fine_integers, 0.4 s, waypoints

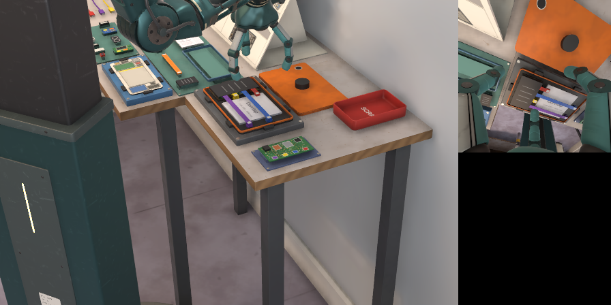R 442 -126 75, 1 -1 -100, -71 -70 0, 111, tips 0 -64 152, 55 32 152, -55 32 152. Base. Camera -898 -744 836, 74 38 -56, 44 -90 -4
44153,-12594,7499,28939,-12135,149,11144,0,-6416,15218,5532,3194,15232,-5544,3201,15248,0,0,0

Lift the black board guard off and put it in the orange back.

40716,-6624,7426,29529,-10771,-54,11543,0,-6592,15171,5717,3292,15202,-5732,3301,15217,-8,0,0
